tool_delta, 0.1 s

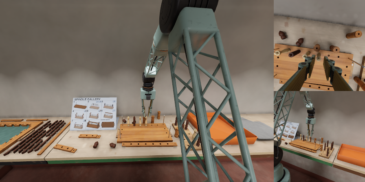R 90 483 715, 0 100 0, 100 0 3, 32. Base. Head -21 20. Camera 1481, 0 34 94, 100 0 0

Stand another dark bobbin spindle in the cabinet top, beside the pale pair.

R499534481500500500501 B500500500
